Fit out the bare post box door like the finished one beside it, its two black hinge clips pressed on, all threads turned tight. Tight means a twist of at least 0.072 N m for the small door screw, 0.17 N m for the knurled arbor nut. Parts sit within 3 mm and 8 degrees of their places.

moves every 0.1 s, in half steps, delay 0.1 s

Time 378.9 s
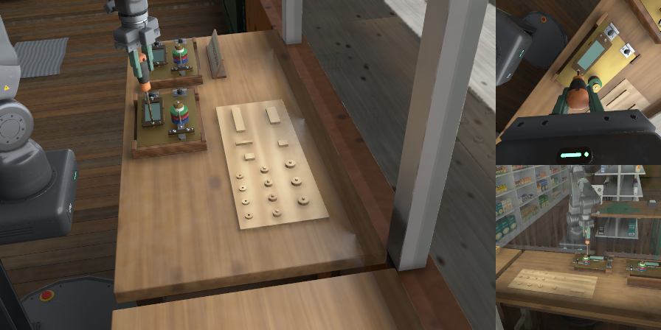C537 R428656555500600500566500575031e364546513

R498510498500612500500
R498510498500614500500
R498510498502614500500
R498510500500614500500
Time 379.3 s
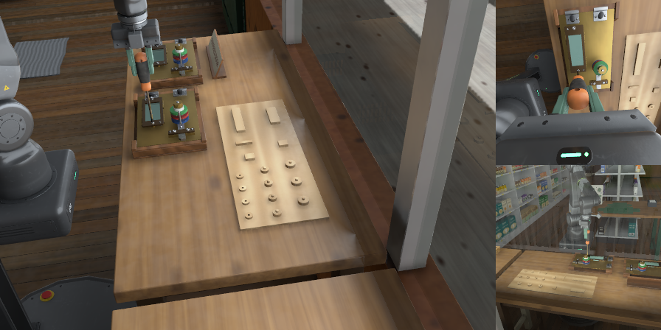C537 R428656555500600500600500503031e364546513

R498510500500614500500
R498510500500612500500
R498510500502612500500
R498510502500614500500
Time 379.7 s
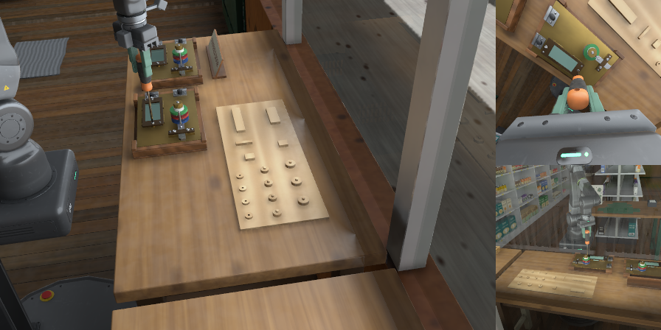C537 R427656555500600500570500429031e363546512

R498510502500614500500
R500510502500614500500
R500510500502612500500
R500510500502612500500
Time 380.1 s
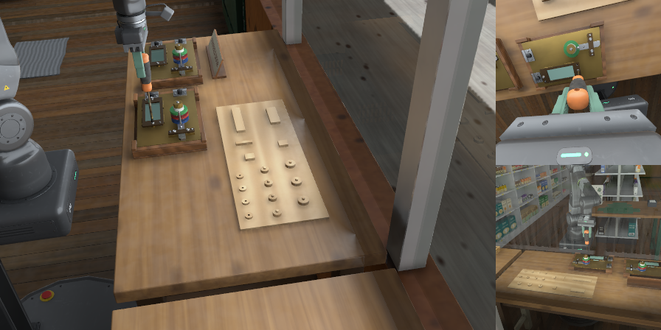C537 R427656555500600500495500400031e363546512

R500510502500614500500
R500510502500614500500
R502510502500614500500
R502510500500612500500
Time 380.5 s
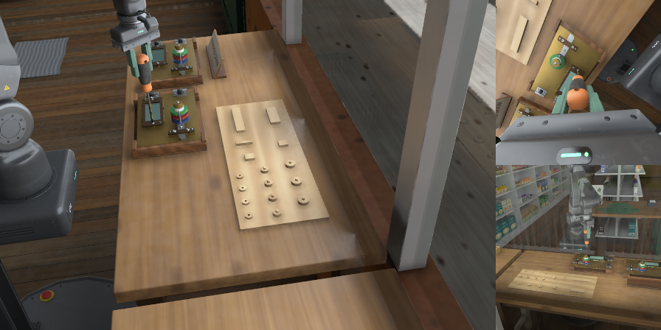C537 R427656556500600500423500436031e364546513

R502510500500612500500
R502510498502608500500
R502510498502602500500
R500510500500588500500
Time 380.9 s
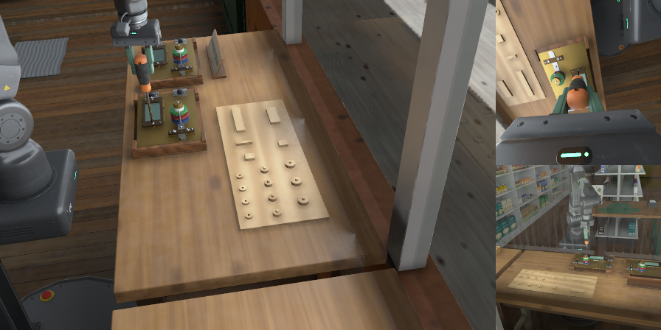C537 R427656556500600500401500511031e364546513

R500508500500568500500
R500502500500536500500
R500496498500500500500
R498494500500450500500
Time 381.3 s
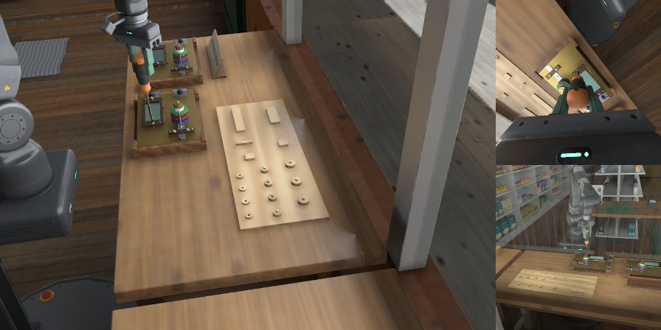C537 R428656556500600500412500547031e364546513

R496496499500408500500
R496498499500390500500
R498500498500386500500
R498500498500386500500
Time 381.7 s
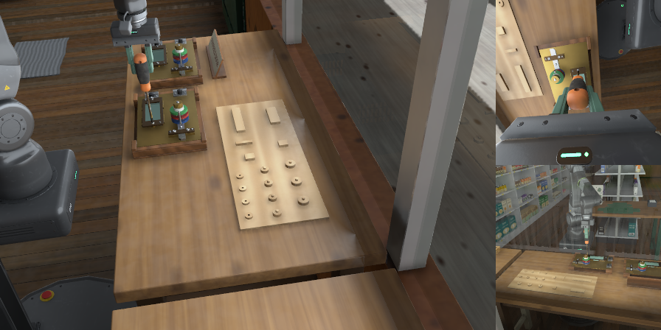C537 R427655556500600500402500482031e363546513

R498498498500386500500
R497498495500386500500
R499500496500386500500
R499500496500386500500
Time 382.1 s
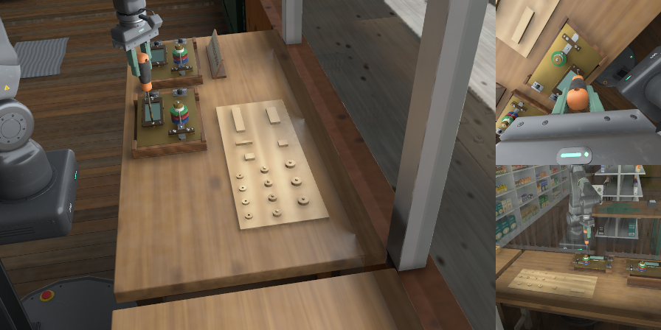C537 R427655556500600500449500414031e363546512

R501500496500386500500
R501500496500386500500
R500500498500386500500
R500498498500384500500
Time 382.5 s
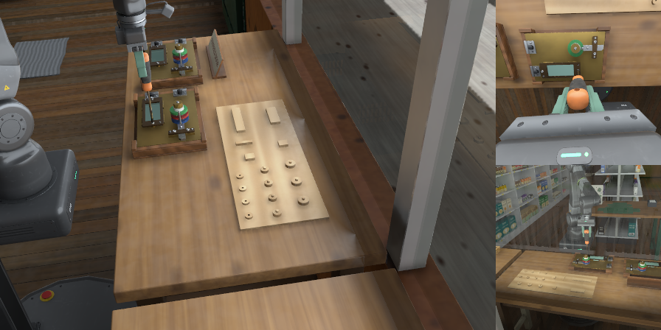C537 R427656555500600500531500405031e363546512

R501498496500384500500
R503500496500386498500
R502500498500386498500
R502498498500386500500
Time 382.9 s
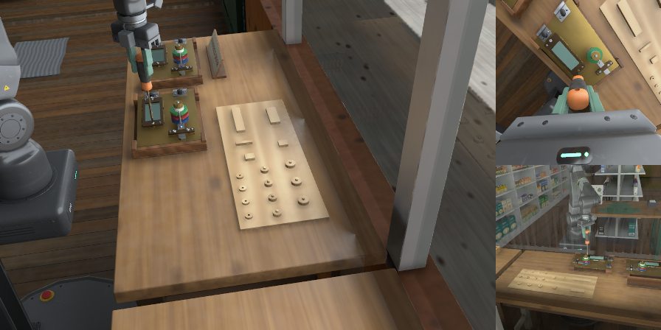C537 R427656555500600501592500461031e363546512

R502498498498386500500
R502500500500386498500
R500500500500386500500
R500498500500386500500
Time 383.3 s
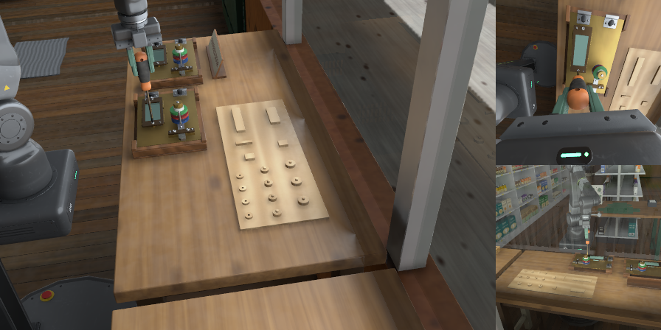C537 R428656555500600500590500544031e363546512

R502500502500394500500
R500506500500432500500
R500512500
hold
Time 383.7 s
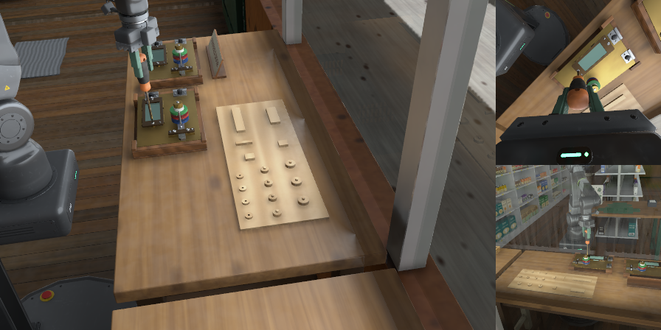C537 R428656555500600500547500588031e364546513

R500510498
hold
hold
R498510498500528500500
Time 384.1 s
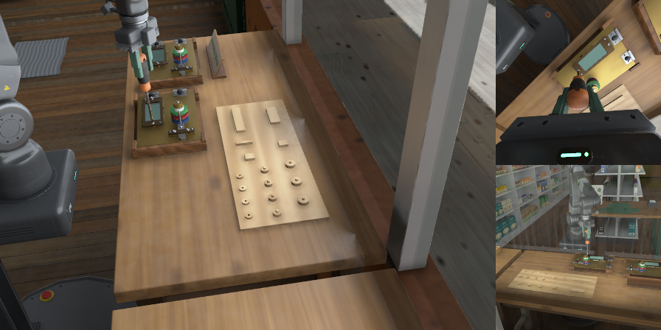C537 R428656555500600500547500588031e364546513

R498510498500556500500
R498510498500568500500
R498510498500570500500
R498510498500570500500
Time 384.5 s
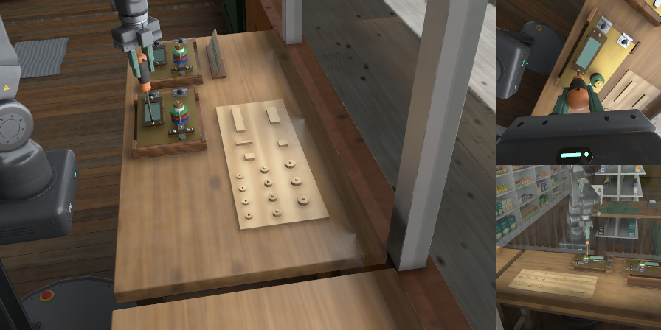C537 R428656555500600500577500564031e364546513

R498510498500568500500
R498510500500568500500
R498510500500570500500
R498510500500570500500
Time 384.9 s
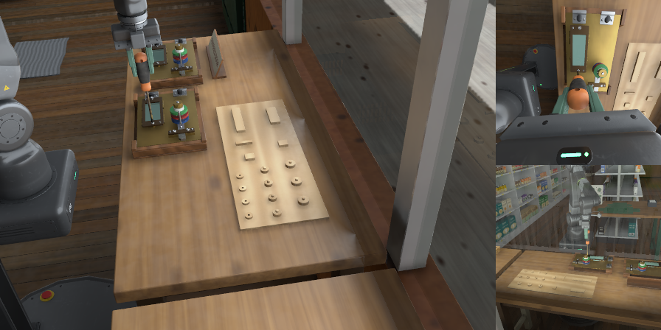C537 R428656555500600500598500520031e364546513

R498510498502570500500
R498510498502570500500
R498510500500570500500
R500510500500570500500
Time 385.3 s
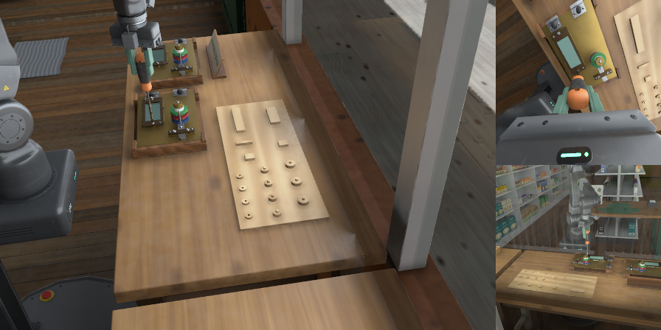C537 R427656555500600500595500470031e363546512

R500510500500566500500
R500510500500552500500
R500510500500536500500
R500510500500526500500
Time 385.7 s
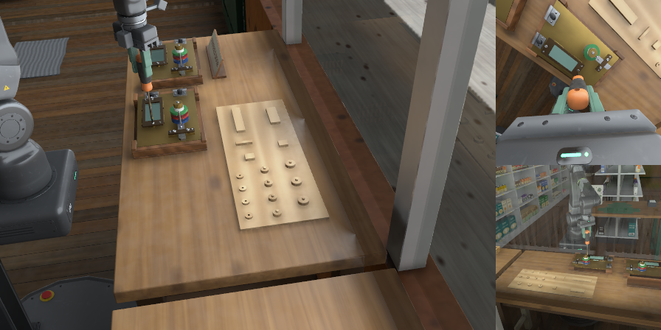C537 R427656555500600500576500435031e364546513

R498510500500526500500
R498510500500526500500
R500510498502526500500
R500510498502526500500
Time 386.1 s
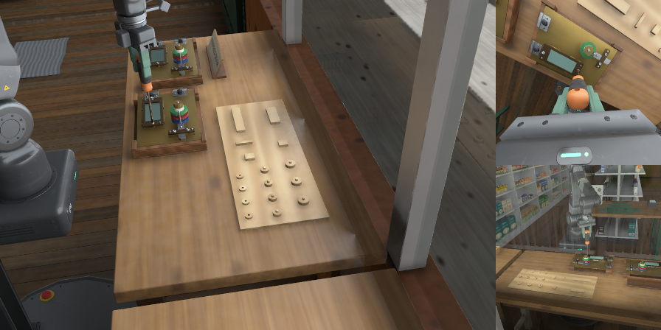C537 R427656555500600500564500423031e363546513

R500510500500526500500
R500500500500500500500
hold
hold
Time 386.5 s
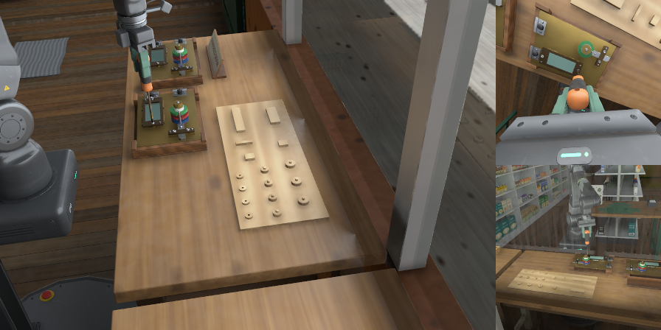C537 R427656555500600500560500420031e363546512

hold
hold
R500500498500504500500
R500502500500518500500
R500504500500532500500
